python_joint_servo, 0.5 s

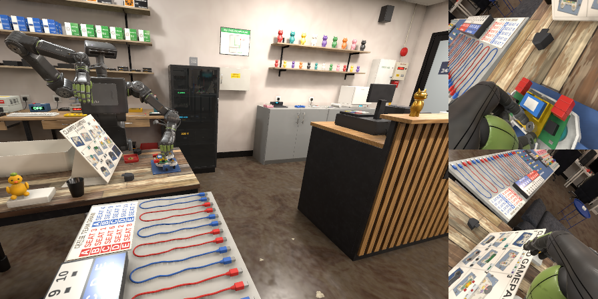R joints 142 24 -114 116 95 -68 88, 424 -44 1106, 0 0 -100, 100 0 0, 96, tips 15 -12 123, 21 106 124, 4 106 125, -13 107 122, -28 104 102. L joints 37 42 -26 81 61 -67 -20, 566 314 804, -1 1 -100, -86 51 1, 4, tips 17 -34 124, 16 -61 124, 7 -44 66, -10 -41 59, -22 -41 54. Torso joints 381. Base. Camera 1747 138 1244, -86 40 -32, 41 91 4
right.servo_j([2.481, 0.422, -1.988, 2.020, 1.664, -1.196, 1.529])
right.gripper.move(0.096)
right.move_thumb(0.015, -0.012, 0.123)
right.move_index(0.021, 0.106, 0.124)
right.move_middle(0.004, 0.106, 0.125)
right.move_ring(-0.013, 0.107, 0.122)
right.move_little(-0.028, 0.104, 0.102)
left.servo_j([0.642, 0.737, -0.456, 1.405, 1.072, -1.169, -0.346])
left.gripper.move(0.004)
left.move_thumb(0.017, -0.034, 0.124)
left.move_index(0.016, -0.061, 0.124)
left.move_middle(0.007, -0.044, 0.066)
left.move_ring(-0.010, -0.041, 0.059)
left.move_little(-0.022, -0.041, 0.054)
torso.move(0.381)
base.move(0.000, 0.000, 0.000)

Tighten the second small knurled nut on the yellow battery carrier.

right.servo_j([2.481, 0.420, -1.987, 2.015, 1.667, -1.197, 1.525])
left.servo_j([0.540, 0.579, -0.400, 1.643, 0.317, -1.426, 0.685])
left.gripper.move(0.000)
left.move_thumb(0.017, -0.044, 0.121)
left.move_index(0.017, -0.054, 0.122)
left.move_middle(0.007, -0.043, 0.070)
left.move_ring(-0.010, -0.040, 0.062)
left.move_little(-0.021, -0.040, 0.056)
torso.move(0.380)
